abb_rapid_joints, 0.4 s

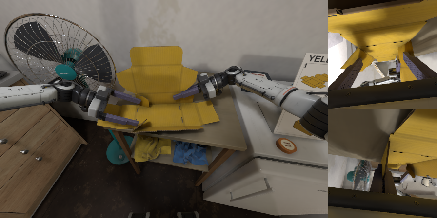R joints 74 32 -85 54 -30 68 -93, 581 -62 900, -4 91 -40, -100 -4 0, 2. L joints 94 53 -119 89 -12 47 -100, 493 112 895, 4 -88 -47, 100 5 0, 115. Torso joints 317. Base. Head -1 48. Camera 149 -1 1285, 67 -1 -74, -1 -100 0
T_ROB_R: MoveAbsJ [73.6,32.1,-85.1,53.8,-30.3,67.9,-92.8], vmax, fine, tool0;
T_ROB_R: g_MoveTo 2.4;
T_ROB_L: MoveAbsJ [93.7,53.2,-118.7,89.3,-12.3,46.6,-99.8], vmax, fine, tool0;
T_ROB_L: g_MoveTo 114.5;
Set_torso [317.3];
Set_base [0.0,0.0,0.0];
Set_head [-0.7,47.6];

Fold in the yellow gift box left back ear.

T_ROB_R: MoveAbsJ [73.4,32.0,-85.1,53.5,-30.3,68.1,-93.3], vmax, fine, tool0;
T_ROB_R: g_MoveTo 0.0;
T_ROB_L: MoveAbsJ [96.3,56.3,-119.0,86.8,-16.5,53.8,-100.8], vmax, fine, tool0;
T_ROB_L: g_MoveTo 74.7;
Set_base [0.1,0.0,0.0];
